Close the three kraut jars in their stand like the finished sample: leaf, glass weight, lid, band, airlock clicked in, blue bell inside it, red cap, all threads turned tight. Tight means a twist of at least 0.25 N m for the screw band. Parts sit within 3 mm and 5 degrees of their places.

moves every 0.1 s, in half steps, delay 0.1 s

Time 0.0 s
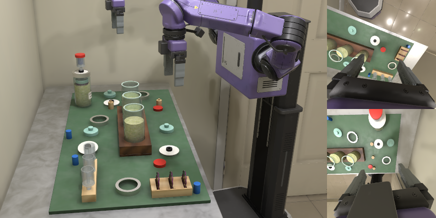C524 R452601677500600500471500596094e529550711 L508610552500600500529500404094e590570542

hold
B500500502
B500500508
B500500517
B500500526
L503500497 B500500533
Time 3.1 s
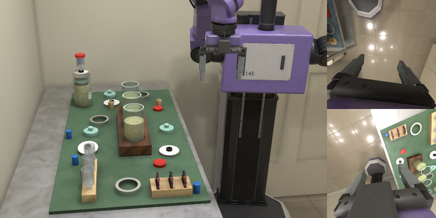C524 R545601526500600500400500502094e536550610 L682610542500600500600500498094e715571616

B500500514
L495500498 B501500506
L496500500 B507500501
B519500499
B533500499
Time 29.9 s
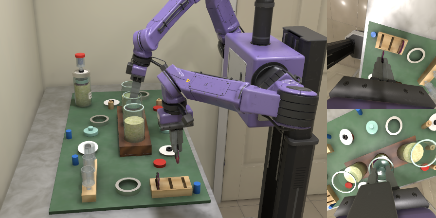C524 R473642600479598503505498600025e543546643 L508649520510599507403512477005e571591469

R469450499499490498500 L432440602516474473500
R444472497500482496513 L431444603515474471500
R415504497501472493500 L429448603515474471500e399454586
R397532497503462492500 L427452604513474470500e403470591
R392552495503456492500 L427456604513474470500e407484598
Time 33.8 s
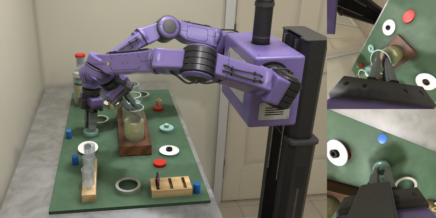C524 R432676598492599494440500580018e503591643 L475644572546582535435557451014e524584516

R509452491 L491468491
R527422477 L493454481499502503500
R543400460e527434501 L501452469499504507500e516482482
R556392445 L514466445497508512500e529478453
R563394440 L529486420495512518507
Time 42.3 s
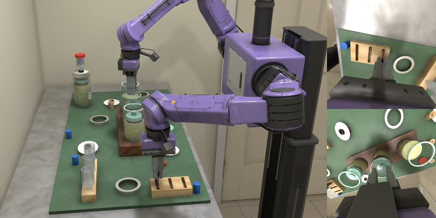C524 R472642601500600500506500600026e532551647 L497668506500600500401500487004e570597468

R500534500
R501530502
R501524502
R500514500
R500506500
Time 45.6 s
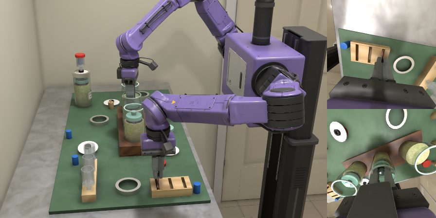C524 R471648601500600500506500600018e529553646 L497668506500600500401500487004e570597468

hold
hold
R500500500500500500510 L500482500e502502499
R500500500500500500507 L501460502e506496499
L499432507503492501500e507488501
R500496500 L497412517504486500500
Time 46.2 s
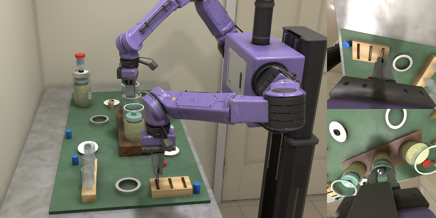C524 R471648601500600500506500600025e529553646 L497660506500600501401500485004e571596468

R500482500 L490398540509476500500
R500466500 L486396564513468499500
R501448502 L479406589514462498500
R499436507500502500500 L478418605516460497500e458442537
R492430526500508500500 L474434616518456496500e453446542
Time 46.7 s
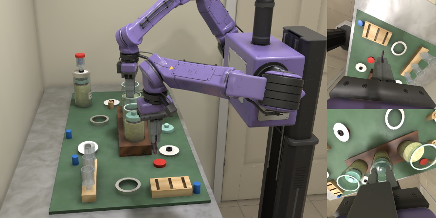C524 R471638601500600500507500600025e532551647 L493639523499599511409504459004e566584473

R481434549500516500515 L473444623521454497500e452450544
R470458578500524500500 L470454626522452494500e450452549
R462484599500528500500 L470460631522452494500e450456554
R458512610500530500500 L469470633523450492500
R457526612500532500500 L467474634524450489500
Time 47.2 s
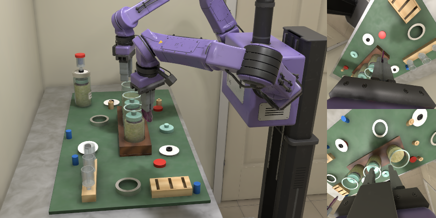C524 R463632621500600500527500596040e534549656 L486629553497597526431517429004e555573485

R458538610500536500500e479514541 L467478634525450486500
R460544609500538500500 L467482634525450486500
R458552605500538500500 L469486633524450485500e451480571
R460556604502538499500 L470488635524452485500e452486573
R460560600503536501500 L467490634524454485500e453492575
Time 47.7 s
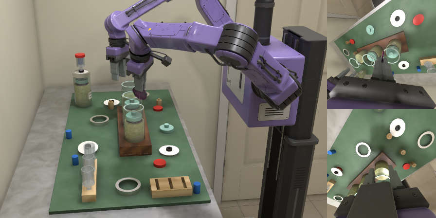C524 R454642643501600499551500586040e528553664 L480625580496592539462535414004e543566501

R461564597501536502500 L467494634523456483500e454496581
R464572594501534502500 L467498634521458484500e455500585
R467576590500534500500 L467502634520462482500
R470584582500530500500 L467508634518466483500
R472588573501528502500 L468514627519468484500
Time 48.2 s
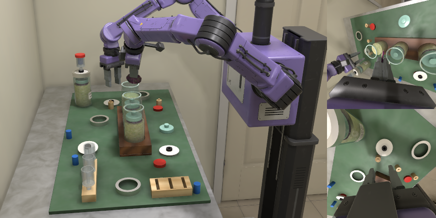C524 R445661666501600500574500567040e518562670 L471625614494585552499552415004e533567522

R481580549501520502500 L474520605515476489500
R488562527501514502500 L482522575512482492500
R495534509 L489516538
L495508513
R501502497
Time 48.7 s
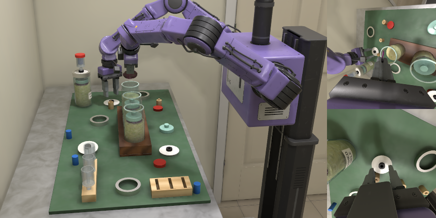C524 R443671671500600500579500561040e513569671 L468628627493582557510558419004e528570534

L499500498500500500500
hold
hold
R500506500 L500510500
R501514502 L502520499
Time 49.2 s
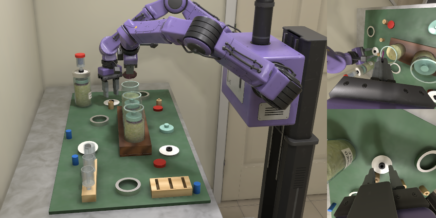C524 R443672671500600500579500561040e513569671 L468629627493582557510558419004e528570534

R501528502 L503538501
R501536502 L501548502
R500534500 L501552502
R500526500 L500546500e488520499
R500514500 L500536500e490518498
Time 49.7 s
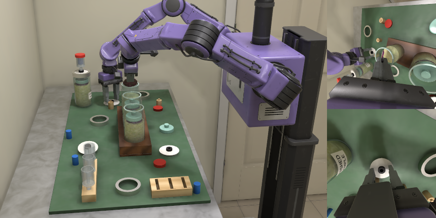C524 R443679671500600500579500561040e510573671 L468640627493582557510558419004e526574534

R502506499500500500475 L501530502
L499524507
L500520509
L499512507
hold
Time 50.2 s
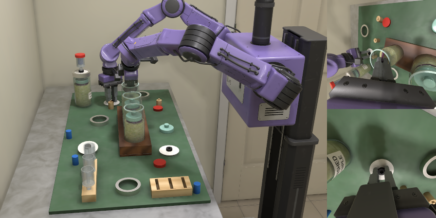C524 R443679671500600500579500561020e510573671 L468644628493582557510557419004e525576535

R500498500500500500494
hold
hold
R500482500 L499498503500500500510
R500464500 L500496504
R501442497
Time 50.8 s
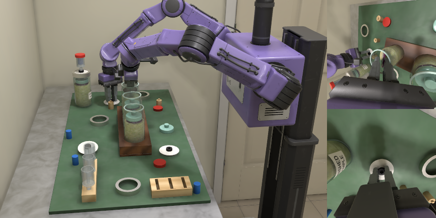C524 R443676671500600500579500561019e511572671 L468644629493582557510558419014e524576536

R504430494500496500500 L502494499
R510412478500490500500 L501482493
R516402459502484499500e541448494 L501464484
R524398438502480499500e545446488 L498442477498500501500
R530406427499476498500e546450481 L493432466495502503500
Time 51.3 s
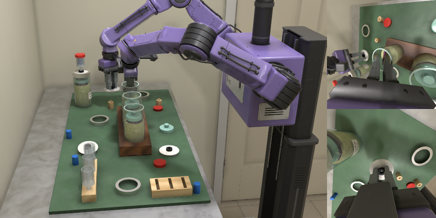C524 R446655663499600500573500569019e519561670 L468637626493582557510557418014e526574534

R534414416499474498500e546456475 L474446444489504505500
R536422411499472498500 L457474421485504507526
R537428404500470500500 L443508401484506508500
R538432401499470498500 L439532392482508508500
R539438398499470498500 L440550389478510510500
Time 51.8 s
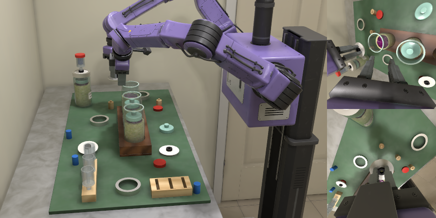C524 R454639645499600500557500582019e530552663 L459634609491587548504549413040e527573528

R541442397499470498500 L441560391476510511500e485530478
R542448395500470500500 L442568394476510511500e482536480
R543452392500470500500 L441572397476510509500
R544460389499472498500 L444574398476510509500
R544466389499474498500 L445578400476510509500
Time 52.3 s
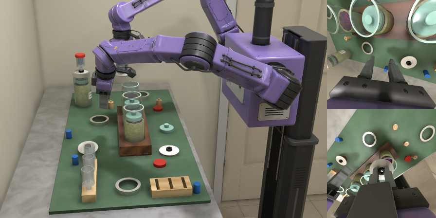C524 R464627621500600501536500593019e536547655 L445649584487594532493532405040e523581525

R541482393499478498500 L447582405477508508500
R537498404500482500500e503502463 L451584413481508507500
R527518430500486500500 L462574432485506505500
R516528458498490501500 L474560453488504503500
R509526481497494499500 L487536477
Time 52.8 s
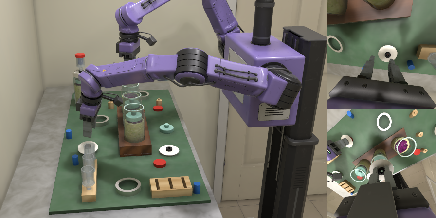C524 R471627601500600501523499597019e537548647 L436666566485597520486518403040e519592525

R504514494
R502504499
hold
hold
R500500500
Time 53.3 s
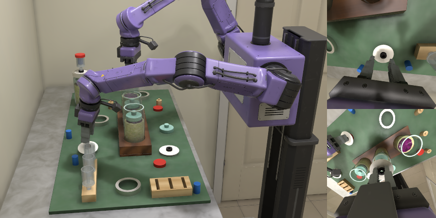C524 R471629600500600500522500598019e536548647 L435668565484597519486517402040e519593525

hold
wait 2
R501510502 L500506500
R501524502 L501516502
R501542502 L501532502
R501552502 L501540502
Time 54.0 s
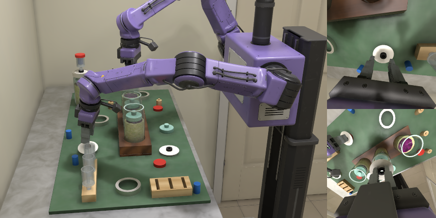C524 R472633601500600500522500598019e536549647 L435671565484597519486517402040e519594525

R500548500 L500538500
R500534500 L499528498
R500522500 L500516500
R501516502
R501510502
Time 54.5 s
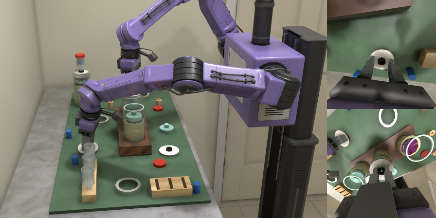C524 R472641601500600500522500598019e533550645 L435677565484597519486517402040e518597526

hold
hold
L500498500500500500475
hold
R500500500
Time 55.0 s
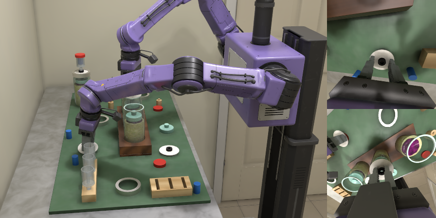C524 R472641601500600500522500598019e533550645 L435677565484597519486517402025e518597526

L500500500
hold
L500500500500500500493
L500500500500500500504
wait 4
R500500500500500500514 L502482499
L504460500e504482489
L512428501497498499500
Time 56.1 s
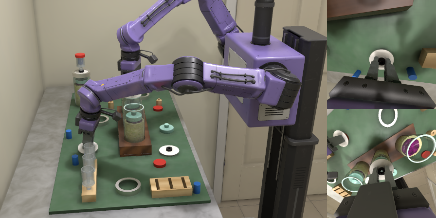C524 R471641601500600500522500598033e533550645 L435674565484597519486517402020e518595525

R502498499 L523406503495498498500
R502484499 L537392505492496497500
R505470502 L550392508491496495500
R524464504500496500500 L561396509491496495500
R547472507500492500500 L569400512489496496500e544420491
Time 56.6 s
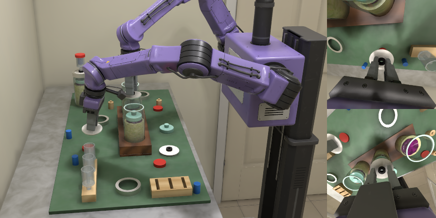C524 R473637601500600500521500598033e535549646 L444651566485598513489512401020e525578523

R576488511500486500500 L578404512489496494500
R596508513500482500504 L584408514489494494500
R604534516500478500500 L588416514490494493500
R600556516502476499500e528488536 L591424515491496495500
R583578512502476499500e497500532 L588444514491496495500
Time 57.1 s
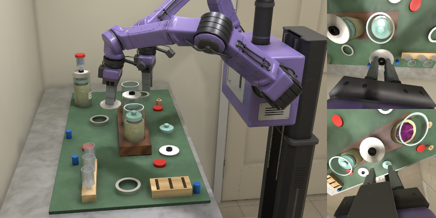C524 R493641604499600500507500600037e546543653 L462631570488599505493504400020e538561522

R568594508500474500500 L581464513
R547606507499476498500 L560492510494498496500
R533608505499478498500 L538510507
R518590501500484500500 L519516502
R507566501500490500500 L507512501
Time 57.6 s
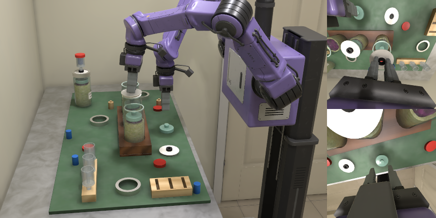C524 R504661606500600500490500600037e539546650 L475628572489599500495500400020e545555521

R503536501
hold
hold
hold
hold
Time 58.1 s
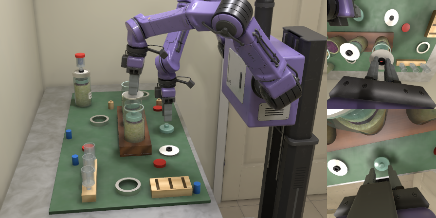C524 R504668606500600500487500599037e537548647 L475629572490599501495500400020e545555521

R498508501 L500510500
R498516501 L500524500e491508495
R500530500 L501542502e487512495
R500538500 L500550500e483514497
R500538500 L500546500
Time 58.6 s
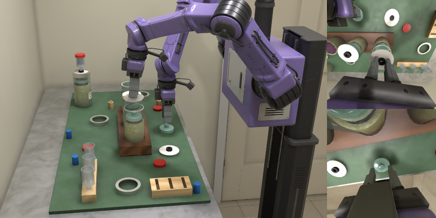C524 R504673606500600500488500599037e535550645 L475635572490599501495500400020e543556521

R500528500 L500534500
R500514500 L500522500
L501518502
hold
hold
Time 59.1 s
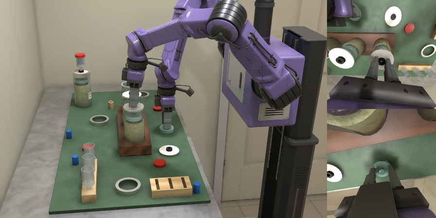C524 R504676606500600500488500599037e533551642 L475640572489599501495500400020e542558521

hold
R500502500500500500475
hold
hold
R500500500
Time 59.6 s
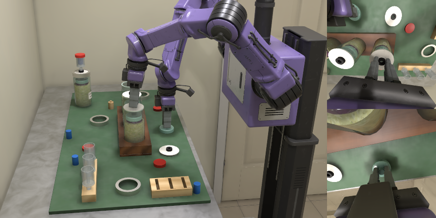C524 R504676606500600500488500599018e533551642 L475640572489599501495500400020e542558521

hold
R500500500500500500493
R500500500500500500504
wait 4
R498480501500496500500 L500504500500500500514
R496458502500492500500
R491422504500486500500
R485398507500478500500e531472576 L502496499
R476384509500472500500 L502484499
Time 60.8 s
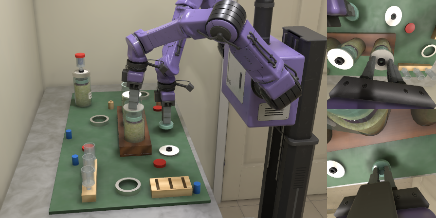C524 R503667606500600500482500598018e537547651 L475641572489599501495500400034e542558521

R463384515500466500500 L499472494
R450388521502464499500 L500468476
R439394526502462499500 L499474450501500497500
R428404529502462499500 L499486417500502496500e520506442
R420412532500460500500 L498500391500502496540e520514429
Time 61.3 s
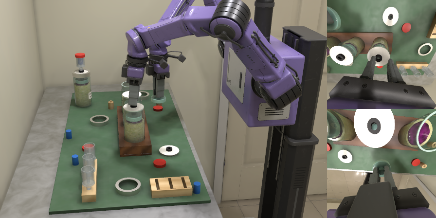C524 R491640611500600500453500588018e540546667 L475635564490600501495500400034e545557516

R409424536500462500500 L498512376498504496540e522520424
R404434540500464500500 L497518374498504496540e521522426
R402450541500468500500 L498526376497504495527e519528432
R406466539501472502500 L498536377499504494500e514532436
R422490532501480502500 L498548382499504494500e513538441
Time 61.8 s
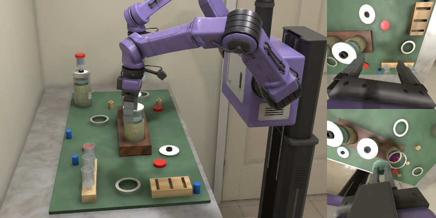C524 R472626619501600499432501574018e532552674 L475639539493600501492500400094e550562499

R445506523501486502500 L498556386499504494500e509540447
R470512512 L500570394497504495500e503544454
L500582405497504495500e495546460
R498500501 L500598423498504496500e488548468
L499604441498504496500e480550476
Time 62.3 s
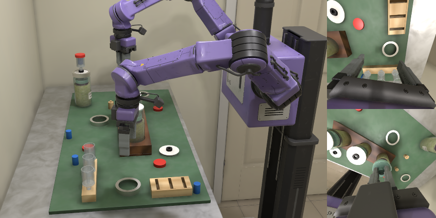C524 R463627623500600500427500568018e527555674 L475657513499600501488500401094e550573488

L501594464
L501572484499502498500
L500540496
hold
hold
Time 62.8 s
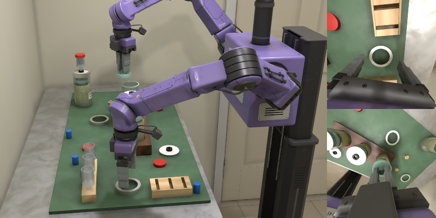C524 R463627623500600500427500568018e527555674 L475671508500600500486500401094e547579486

hold
R500500500
R501500502 L500502500
R506502508 L501508502
R515504517 L502518504
R526514528 L502532504
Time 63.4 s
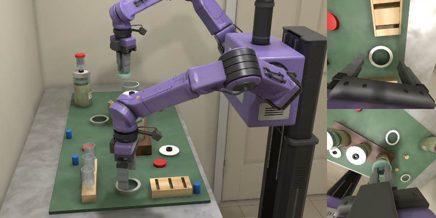C524 R463627624500600500427500568018e528555675 L475672508500600500486500401094e546579487

R531526534 L502542504
R525536526 L501540502
R514544516 L500532500
R504546505e485512507 L500518500
R500548500e482516504 L500508500500500500460
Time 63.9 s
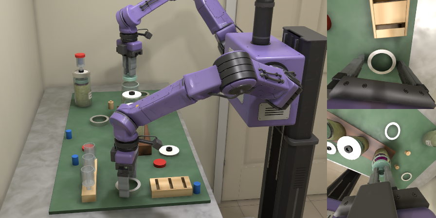C524 R468634629500600500427500568018e530555680 L475680508500600500486500401094e543582487

R501552497 L500500500500500500460
R501554497 L500498500500500500460
R501548497 L500498500500500500490
R501536497 L500500500500500500490
R502526499 L500500500500500500490
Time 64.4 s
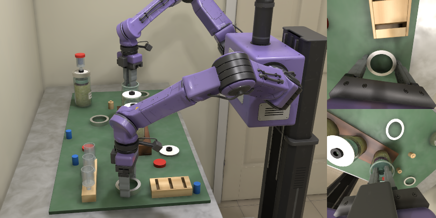C524 R468646628500600500427500568018e526558679 L475681508500600500486500401074e543582487

R502518499
R500510500
hold
R499506503
R500504504
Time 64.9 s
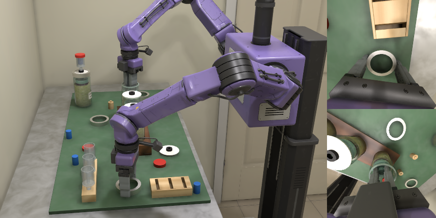C524 R468648628500600500427500568018e525558679 L475681508500600500486500401074e543582487

R498500505 L500500500
R500498504
R500496504
hold
R500498500
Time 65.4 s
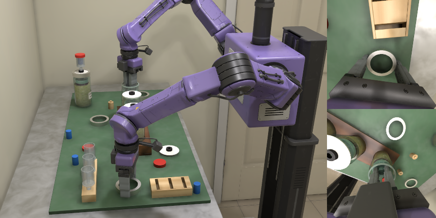C524 R468648629500600500427500568018e526558680 L475681508500600500486500401074e543582487

hold
hold
R500500500500500500510
R500500500500500500507
hold
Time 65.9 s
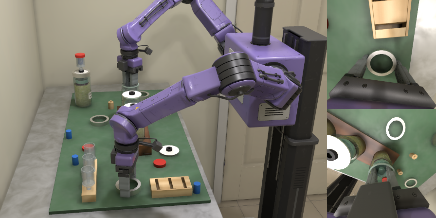C524 R468648629500600500427500568025e526558680 L475681508500600500486500401074e543582487

hold
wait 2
R500490500 L500488500500498500500
R500472500 L501468502500494500500
R502454499501496502500 L501438511500486500500e518472501
R506442495501490506500 L501408526500476500500e522456510
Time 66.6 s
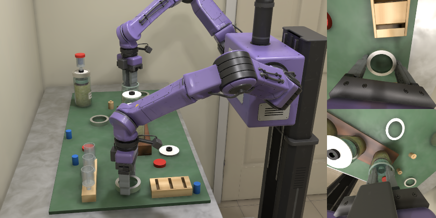C524 R468644629500600500426500568025e527557680 L475676509500600500490500400074e545580487

R516444482504472518500 L499392545500466500500e518444525
R531456462509448533500e543474513 L498390563500458500500e512436541
R533472458510444537500e532488522 L500414562500464500500e505448540
R524486471506462523500e501516539 L501452539
Re473544550
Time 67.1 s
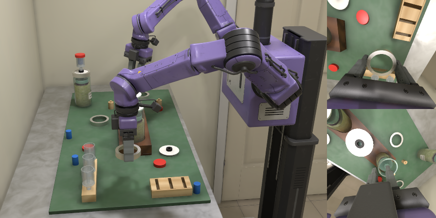C524 R474635622479598502411480541025e534554684 L475655520499600500516500401074e548568494

Re458560552
Re456566547
R498500501501500502540e458568542 L500500500500498500500
R511498486509478515540e472546524 L501478526500486500500
R525496464521446536540e488514503 L499450560500468500500
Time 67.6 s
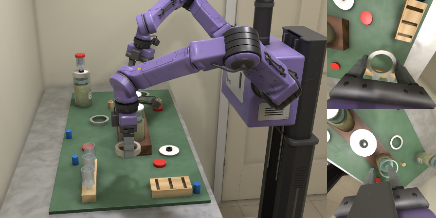C524 R474635621476597502410477537065e525568694 L474654521500600500519500402074e548568495

R536496448537420551529e497486479 L497432594500454500500
R539500442547412558500e497474460 L499430608500448500500
R536510444555416558500e492468435 L500438615500446500500
R530520446564422557500e488464411 L496446616502444499500
R523530450572430555500e483464382 L495452619502444499500
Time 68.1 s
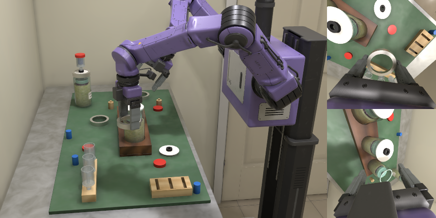C524 R481636609435575507428441465094e523562683 L474640545500600500556500417074e546557513

R517538455576436555500e484468355 L496458621502444499500
R510548460582444554500e488480327 L496464625500446500500
R503556468588450552500e500500304 L497470627500446500500
R494566478592462550500e501534297 L497476627501448502500
R486572484592470550500e490576317 L497482627503452501500
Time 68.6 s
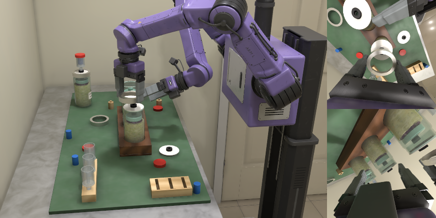C524 R483647601407535509478466408094e521560643 L473632573500600499586499448074e544554536

R480564490574480541500e474594373 L496492625503456501500
R472550496550488527500e464586437 L495504623500460500500
R458532504526494514500e453564499 L495516604500468500500e478532561
R446520507e449548541 L499526573500478500500e474532530
R442510507e454534554 L499524540503486501500e478522504
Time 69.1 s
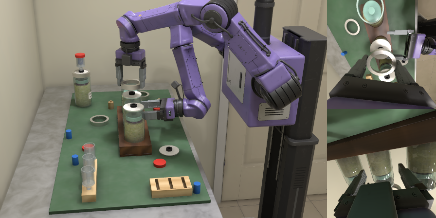C524 R474658600401511508492500400094e513577630 L472634600500600499597500476074e539560552

R447506505e470520545 L499516516e485514496
R464502503500500500500e485510525 L500506504e492506493
Re494504511
hold
hold
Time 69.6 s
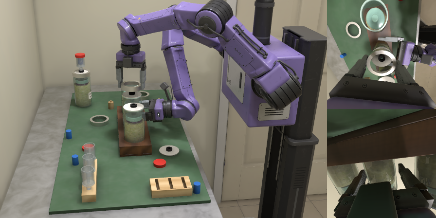C524 R468659601401510508492500400094e509580636 L472635601500600500597500478074e537561552

hold
L499508498
L499516498
R500500500 L500526500
L500532500
L502530499
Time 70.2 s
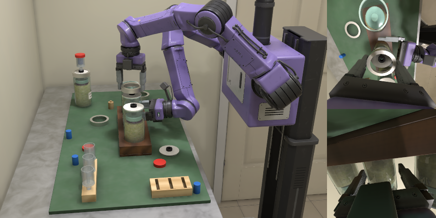C524 R468659601401511508492500400094e509580636 L472638601500600501597500478074e537562552

L502526499
L500520500
L500516500
L500510500
L500504500
